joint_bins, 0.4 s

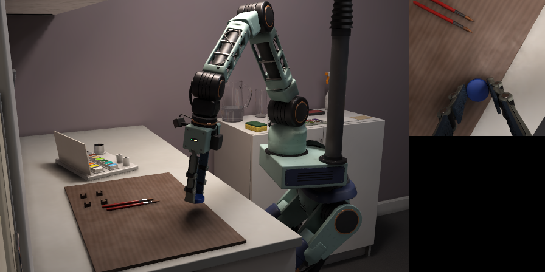R joints -36 28 16 97 -19 56 93, 400 358 65, 12 -7 -99, -53 -85 -1, 43. Torso joints 227. Base. Camera 534 1446 482, -14 -96 -24, -99 15 -1

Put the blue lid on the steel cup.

165 112 121 145 136 121 82 63 128 128 128 128
